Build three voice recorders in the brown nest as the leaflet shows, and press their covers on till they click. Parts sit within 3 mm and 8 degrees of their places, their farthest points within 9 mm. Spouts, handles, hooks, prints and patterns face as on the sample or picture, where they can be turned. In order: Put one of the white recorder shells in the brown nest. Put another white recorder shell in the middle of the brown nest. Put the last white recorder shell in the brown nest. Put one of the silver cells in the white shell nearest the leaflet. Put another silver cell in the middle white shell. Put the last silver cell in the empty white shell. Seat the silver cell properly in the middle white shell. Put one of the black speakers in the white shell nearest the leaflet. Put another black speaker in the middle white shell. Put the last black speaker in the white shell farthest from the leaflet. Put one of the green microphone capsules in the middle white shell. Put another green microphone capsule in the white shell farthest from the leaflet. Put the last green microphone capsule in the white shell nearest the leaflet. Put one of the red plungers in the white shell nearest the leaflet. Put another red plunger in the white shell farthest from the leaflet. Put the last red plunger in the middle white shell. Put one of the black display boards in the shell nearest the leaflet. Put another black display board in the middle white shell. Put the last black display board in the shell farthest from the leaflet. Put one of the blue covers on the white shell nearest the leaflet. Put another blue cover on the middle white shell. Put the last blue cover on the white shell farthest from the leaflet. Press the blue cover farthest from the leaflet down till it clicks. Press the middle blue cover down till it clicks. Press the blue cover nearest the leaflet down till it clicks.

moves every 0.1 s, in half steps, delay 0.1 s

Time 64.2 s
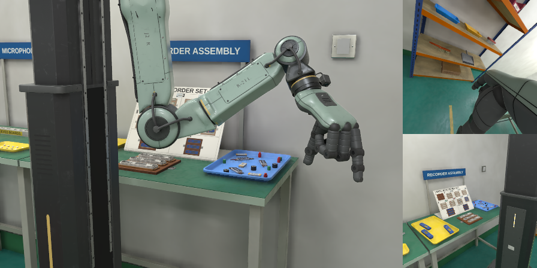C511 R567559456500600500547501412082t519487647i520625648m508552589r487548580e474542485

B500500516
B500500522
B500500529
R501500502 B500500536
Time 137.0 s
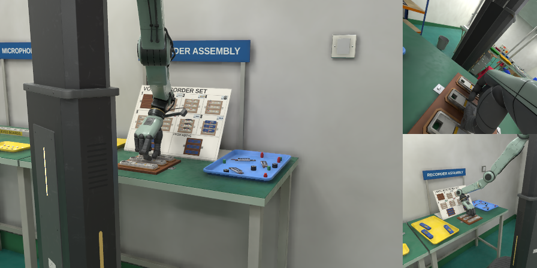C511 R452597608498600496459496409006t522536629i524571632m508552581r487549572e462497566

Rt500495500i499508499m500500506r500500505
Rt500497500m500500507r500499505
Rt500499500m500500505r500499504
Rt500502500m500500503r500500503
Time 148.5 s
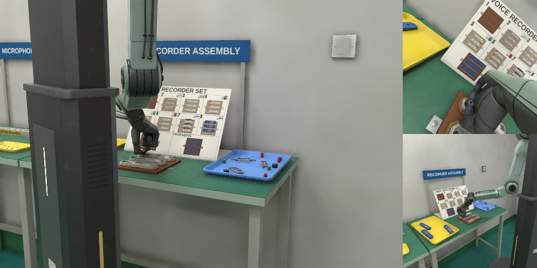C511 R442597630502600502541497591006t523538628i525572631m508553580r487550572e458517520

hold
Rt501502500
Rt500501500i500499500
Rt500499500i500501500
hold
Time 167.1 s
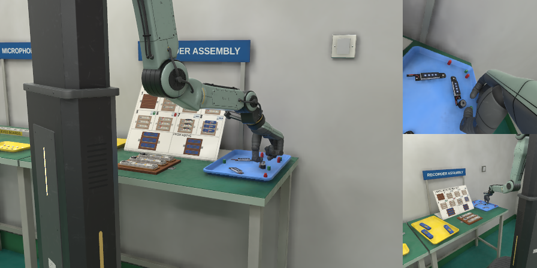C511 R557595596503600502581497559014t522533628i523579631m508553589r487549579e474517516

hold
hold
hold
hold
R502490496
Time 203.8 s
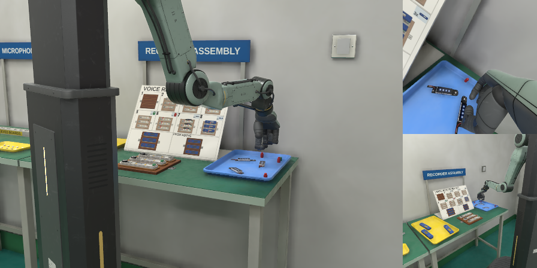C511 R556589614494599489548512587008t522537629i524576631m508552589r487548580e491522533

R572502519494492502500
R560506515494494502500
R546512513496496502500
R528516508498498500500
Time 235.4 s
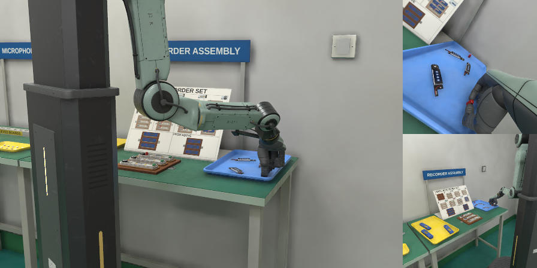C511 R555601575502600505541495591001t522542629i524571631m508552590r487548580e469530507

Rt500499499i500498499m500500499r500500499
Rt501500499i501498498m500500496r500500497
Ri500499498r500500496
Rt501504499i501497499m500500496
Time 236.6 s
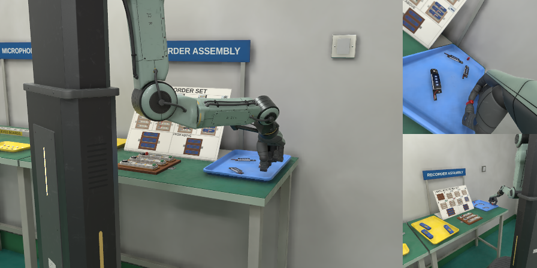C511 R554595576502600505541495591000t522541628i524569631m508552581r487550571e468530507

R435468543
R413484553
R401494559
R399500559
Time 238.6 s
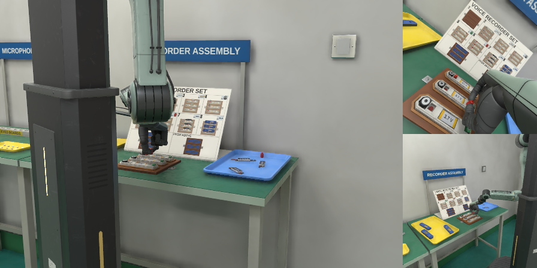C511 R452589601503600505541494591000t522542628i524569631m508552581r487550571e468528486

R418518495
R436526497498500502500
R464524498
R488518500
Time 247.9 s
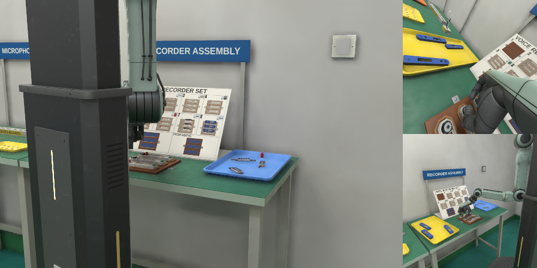C511 R432588616500600500488500599007t523538628i524575631m508552589r487548580e461533503

Re499534504
Re499534504
R500500500e499528504
Re499520504
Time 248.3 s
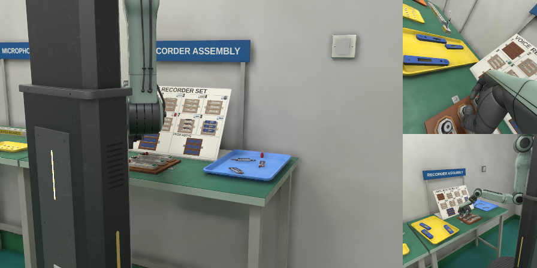C511 R432588616500600500488500599007t523538628i524575631m508552589r487548580e461540503

R500502500
hold
hold
R506500501500504500500i500498499
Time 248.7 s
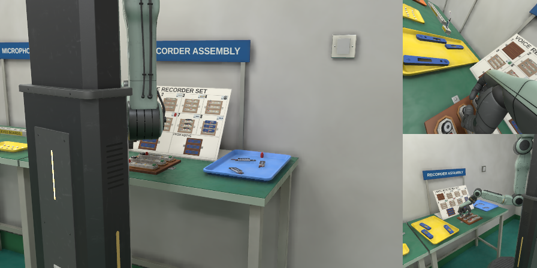C511 R432588616500600500488500599007t523538628i524575631m508552589r487548580e461542503

R514500503498510500500t500502499i501496498m500500498r500500498
R538500503496526499500t499500500i500499499m500500501r499500500
R566502504496542499500t500501500
R593502503496550501500r500500501
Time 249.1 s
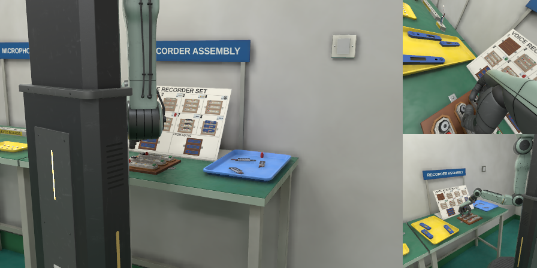C511 R437588616500600498498502600004t522539628i524572630m508552588r487548579e461542504

R612500501494554501500i500501501
R618500498494554501500
R620502498496550499500
R620502498496548499500
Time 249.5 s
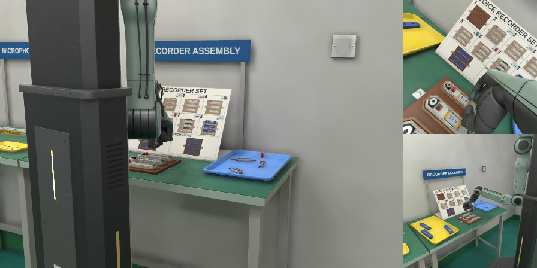C511 R460588616497600495537506593005t522539628i524574631m508552590r487548579e460542505

R620500498494546501500
R620500498494546501500
R620502500496544499500
R620500502498544500500
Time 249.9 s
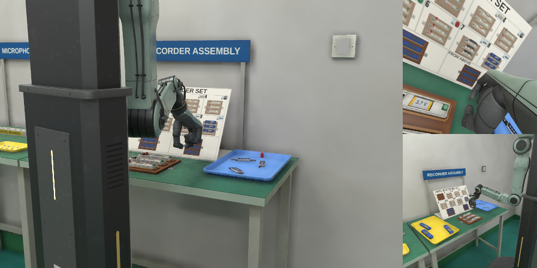C511 R486588616492599493567511573005t522539628i524574631m508552590r487548579e460542511

R622500503498544502500
R621500507496546501500
R620500511496546501500
R619500515498548502500
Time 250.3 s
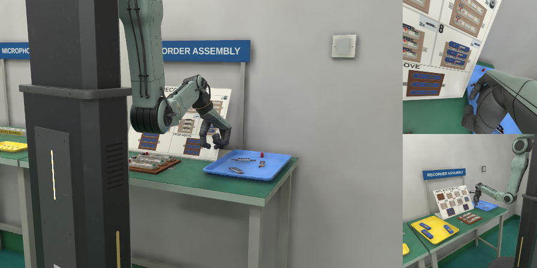C511 R512589616488599494588514546005t522539628i524574631m508552590r487548579e465541522

R619500519497550504500
R615500526499552504500
R608500533500554502500
R589500537500550502500
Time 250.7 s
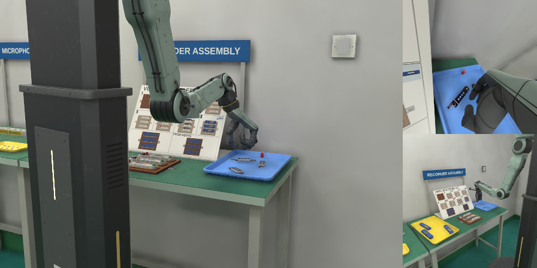C511 R538589621482598498598518510005t522539628i524574631m508552590r487548579e478536539

R567498541500544502500
R555500541500540502500
R540510538502534502500
R526520535502528502500
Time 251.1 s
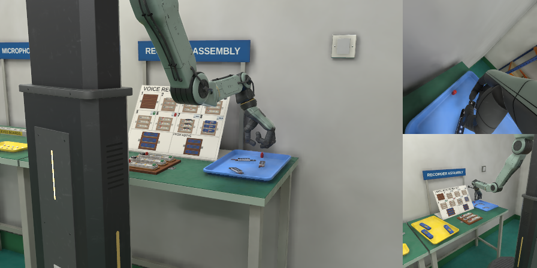C511 R555589629480598505595521475005t522539628i524574631m508552590r487548579e491524557

R517524528502522500500
R507520516
R501514504500504498500
R500506500
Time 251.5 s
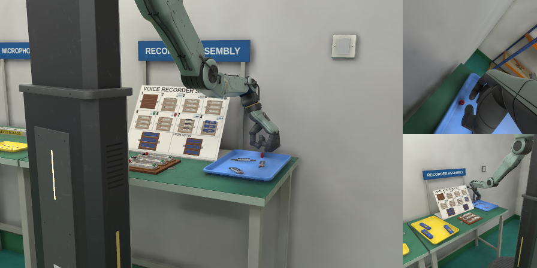C511 R559594635479597509589523461005t522539628i524574631m508552590r487548579e497515567

R500500500500500500500
R500500500
hold
hold
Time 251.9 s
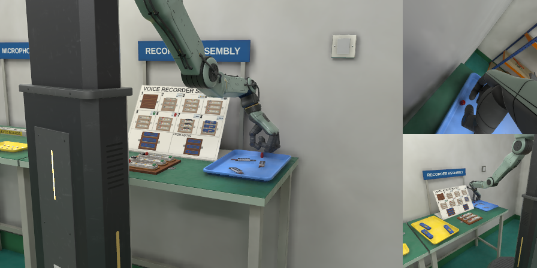C511 R559595636480597509589522460005t522539628i524574631m508552590r487548579e497514567

hold
R500492500
R502486500500498500500
R508488501498490498500
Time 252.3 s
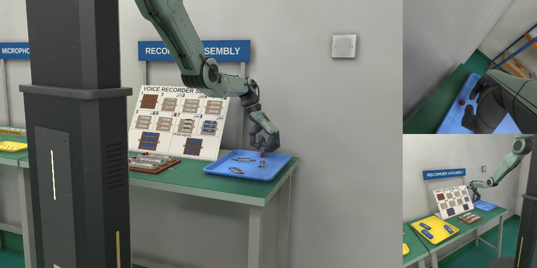C511 R559594636480597509589522460005t522539628i524574631m508552590r487548579e497514567

R516494501499480496500
R524496503498464491500
R530498504497450485500
R528500505499442484500
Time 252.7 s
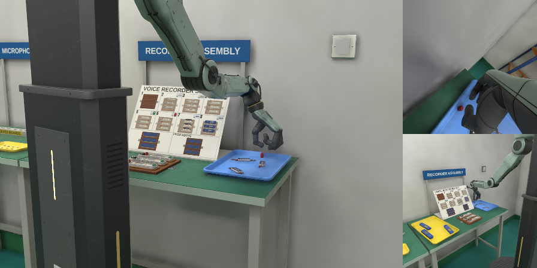C511 R563592636483599503596517480005t522539628i524574631m508552590r487548579e497516565

R521500506501438484500
R513500507503438482500
R506500503505438483500
R498500502507440485500
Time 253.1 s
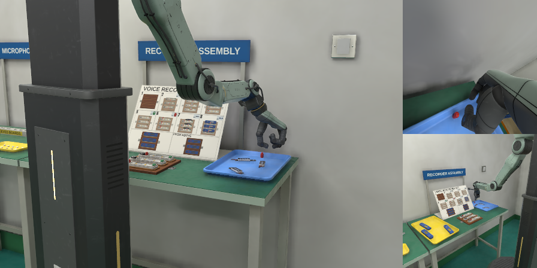C511 R568592637494600498598506521005t522539628i524574631m508552590r487548579e494523557

R495500503509440485500
R493500503510444488500
R489500502510450490500
R489500502510454492500
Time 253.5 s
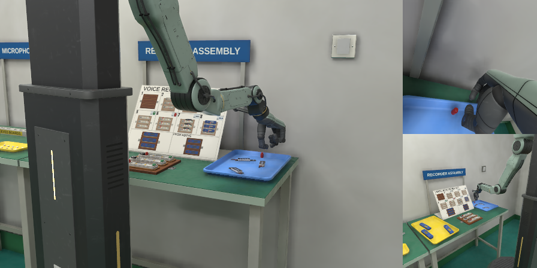C511 R567592638505600503579494562005t522539628i524574631m508552590r487548579e491530546

R489502502511456494500
R491500502511458494500
R492500500511458496500
R492500500511458498500
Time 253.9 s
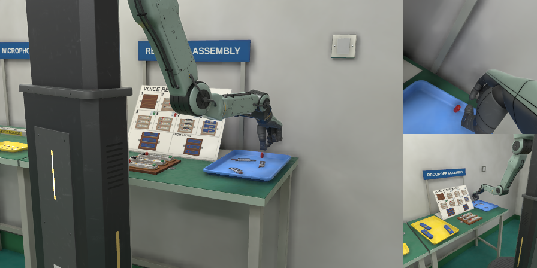C511 R565592639509599514549484586005t522539628i524574631m508552590r487548579e490532541

R494502501511458498500
R496502501513458498500
R498500502513458498500
R498500502512456500500
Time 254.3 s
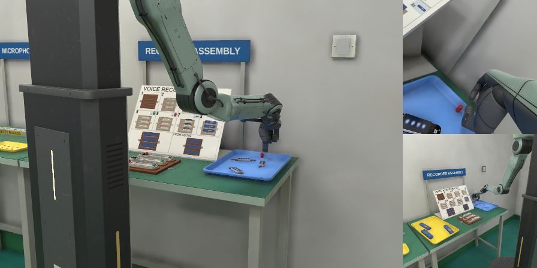C511 R564593639505597524519475595005t522539628i524574631m508552590r487548579e495531539

R500500500510460500500
R504500501508468501500
R502504502506478501500
R500510500
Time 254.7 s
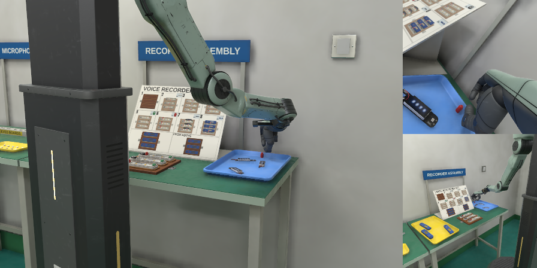C511 R564592640498595532493468595005t522539628i524574631m508552590r487548579e506525543

R498510500
hold
R500500500
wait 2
R500494500
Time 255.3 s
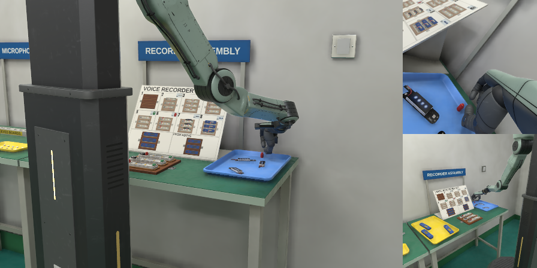C511 R564594640497595532491468594005t522539628i524574631m508552590r487548579e508523544

R498488500500502500500
R498490500496512501500
R498498500494524501500
R498498500492534500500
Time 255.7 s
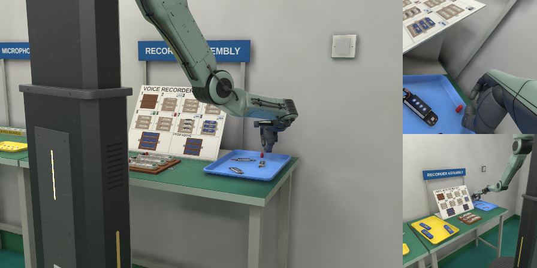C511 R563593640498595531495469595005t522539628i524574631m508552590r487548579e506524543

R498500498490542500500
R502498498488544500500
R504500499489542502500
R506500499489542502500
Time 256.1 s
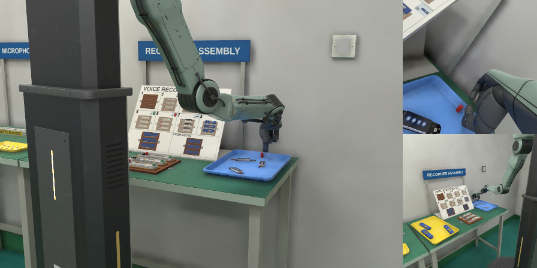C511 R564592639505597523523477594005t522539628i524574631m508552590r487548579e495531539

R506500499489542504500
R506500499491542504500
R508498500491542504500
R508498500491542506500
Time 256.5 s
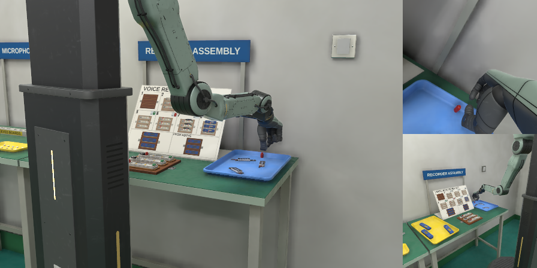C511 R565592639508599514550484585005t522539628i524574631m508552590r487548579e491532540

R510498500490546508500
R511502498490548508500
R508502500490552510500
R507500497491556513500
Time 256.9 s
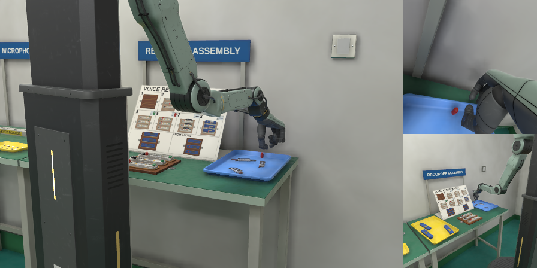C511 R567592638505600505579493561005t522539628i524574631m508552590r487548579e490530546

R503498496493558515500
R498500498493560515500
R493500497495560515500
R485500495497560518500
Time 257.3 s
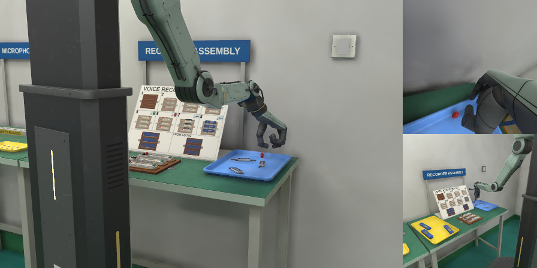C511 R568592637496600500596504527005t522539628i524574631m508552590r487548579e494524556

R477500494499560518500
R471500494501558516500
R470502496502548513500
R474504497500536510500
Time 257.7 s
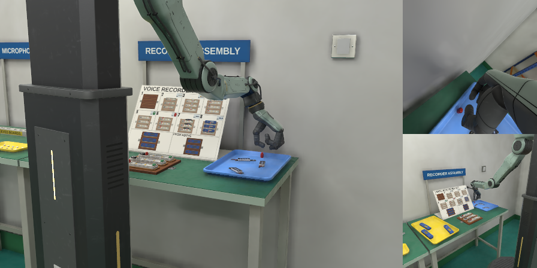C511 R563592636483598505595518476005t522539628i524574631m508552590r487548579e496517564

R482510499501520506500
R492514499501508504500
R498512498500502502500
hold
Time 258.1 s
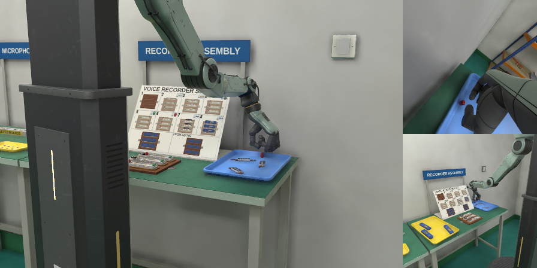C511 R559594636480597510588522459005t522539628i524574631m508552590r487548579e497515567

hold
hold
hold
R500492500
R502486500500498500500
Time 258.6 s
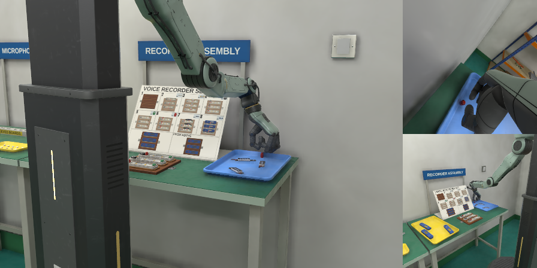C511 R559595636480597509588522459005t522539628i524574631m508552590r487548579e497514567

R508488501498490498500
R516494501499480496500
R524498503498464491500
R530500504496450487500
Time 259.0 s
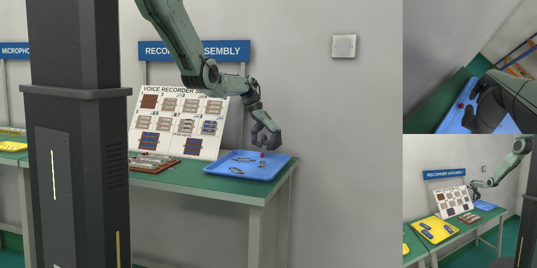C511 R561592636481598506593520469005t522539628i524574631m508552590r487548579e497515566

R528498505499442484500
R521498506501438482500
R511500506503436482500
R505500505505438483500
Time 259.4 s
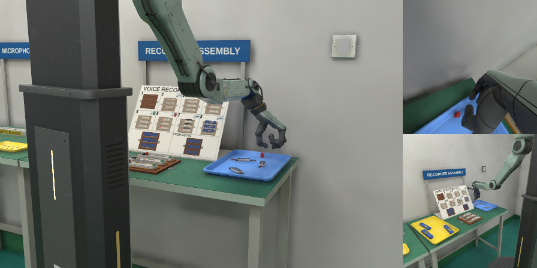C511 R567592637492600499599508514005t522539628i524574631m508552590r487548579e495521560

R499500504507440485500
R495500503509440485500
R494500501510446488500
R489500502510450490500
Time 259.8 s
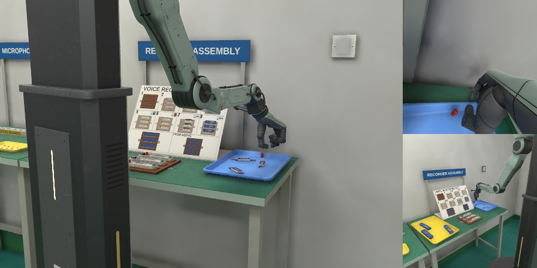C511 R568592638504600502582496557005t522539628i524574631m508552590r487548579e491528549

R489500502510454492500
R492502500509456494500
R492502500511458494500
R492502500511458496500
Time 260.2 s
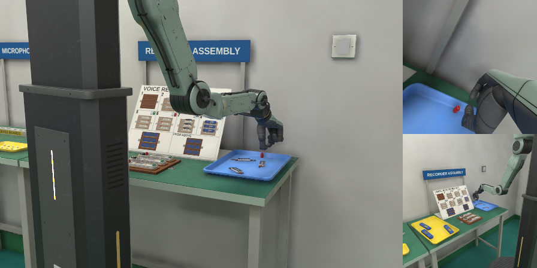C511 R566592638508599511557486581005t522539628i524574631m508552590r487548579e490531542

R491500502511458496500
R493498503513458496500
R494500501513458498500
R496500501510458500500
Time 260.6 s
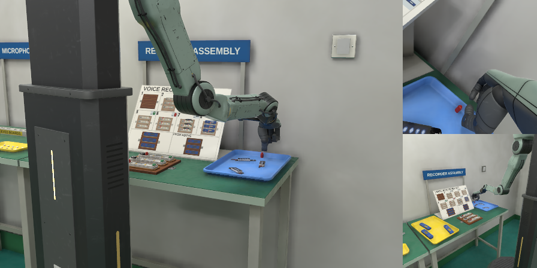C511 R564592639507597522528477593005t522539628i524574631m508552590r487548579e493531539

R498500502512456500500
R502500500512460500500
R502500500510466502500
R502504502506476501500
